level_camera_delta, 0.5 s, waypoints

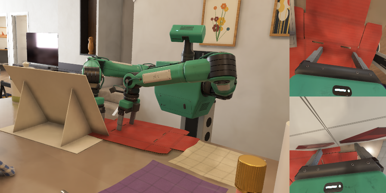R -217 332 974, -2 100 -7, -90 1 45, 110. L -67 349 1049, -14 99 5, 45 1 89, 99. Base. Camera 1286, 1 20 98, 100 -6 0

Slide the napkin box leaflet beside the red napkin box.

R491514488497503503500 L504524503501503498501 B500500500
